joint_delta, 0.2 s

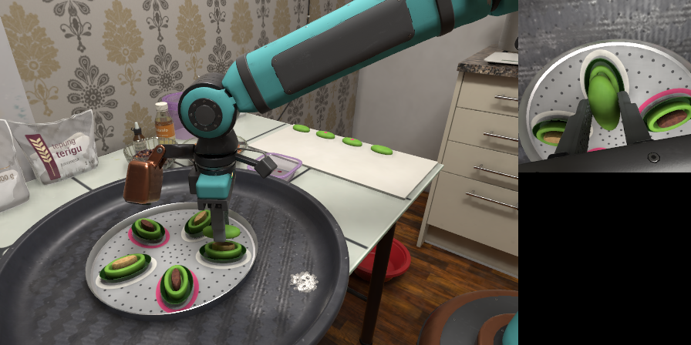R joints -25 9 106 0 64 -2, 659 273 72, 0 0 -100, -45 89 0, 31. Camera 343 678 449, 45 -76 -46, -87 -50 -2

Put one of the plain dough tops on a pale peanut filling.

R500501502500497500497
